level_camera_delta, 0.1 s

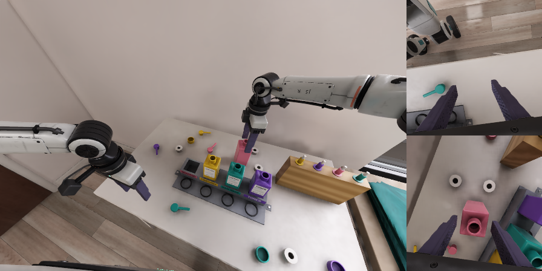R 188 438 396, 0 100 0, -8 0 -100, 72. L -225 458 192, 0 100 0, -93 0 37, 72. Base. Camera 587, 0 71 71, 100 0 0

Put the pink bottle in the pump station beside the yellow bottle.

R499531500500500500500 L500500500500500500500 B500500500
